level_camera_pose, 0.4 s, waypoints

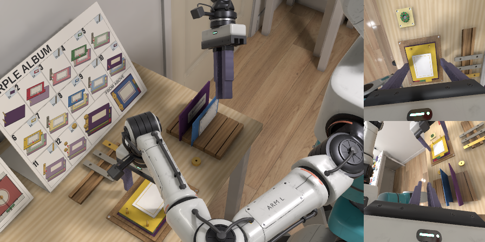R 107 926 844, 2 65 -76, -51 66 55, 18. L -79 1049 623, -1 100 -1, -83 0 55, 108. Base. Camera 1915, 0 77 63, 100 0 0
R527732461502565424449566555018 L480762406499600499417500555108 B500500500

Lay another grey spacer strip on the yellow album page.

R526735468489582444427531560018 L454761425500600500416500555108
